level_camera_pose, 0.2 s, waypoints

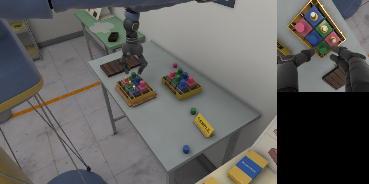R -80 638 940, -6 100 1, -96 -6 28, 46, tips 0 -35 177, 15 33 178, -15 33 178. Base. Camera 748, -5 65 76, 100 8 0
R480659485494600501404494528046t500500500i500500500m500500500 B500500500

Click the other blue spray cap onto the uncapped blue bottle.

R482655480494600502404493528049t500499500i500502500m500501500
